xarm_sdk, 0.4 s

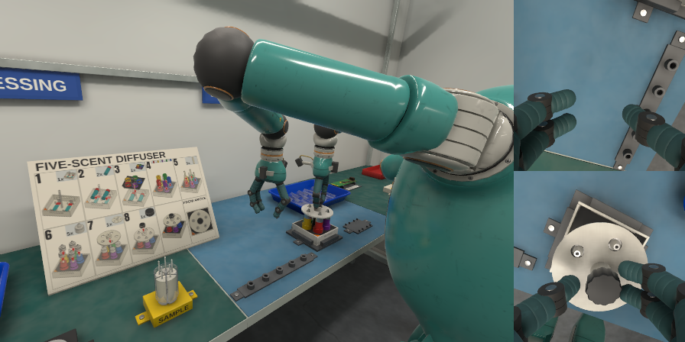R 355 58 129, 3 -4 -100, 49 -87 5, 32, tips 0 -25 145, 12 24 146, -12 24 147. L 383 241 131, 0 0 -100, -96 -27 0, 39, tips 0 29 145, 12 -28 146, -12 -28 146. Base. Camera -100 679 436, 75 -60 -28, -62 -79 5
right.set_servo_cartesian([354.7, 57.7, 128.6, 177.0, -0.2, 29.4])
right.set_gripper_position(218)
right.move_thumb(0.0, -25.3, 145.2)
right.move_index(11.5, 24.0, 146.5)
right.move_middle(-11.5, 24.4, 146.8)
left.set_servo_cartesian([383.5, 240.6, 131.4, -179.8, -0.3, -74.4])
left.set_gripper_position(264)
left.move_thumb(0.0, 28.5, 145.1)
left.move_index(11.5, -27.9, 146.3)
left.move_middle(-11.5, -27.5, 146.4)
base.move(0.0, 0.0, 0.0)

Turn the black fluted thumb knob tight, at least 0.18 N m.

right.set_servo_cartesian([353.7, 56.1, 129.8, 176.9, -0.3, 80.3])
right.move_thumb(0.0, -24.7, 145.2)
right.move_index(11.5, 24.2, 146.4)
right.move_middle(-11.5, 24.1, 146.7)
left.set_servo_cartesian([383.5, 240.6, 131.2, -179.8, -0.3, -74.4])
left.set_gripper_position(263)
left.move_thumb(0.0, 28.6, 145.1)
left.move_index(11.5, -27.5, 146.2)
left.move_middle(-11.5, -27.6, 146.3)
base.move(-0.1, 0.2, 0.0)
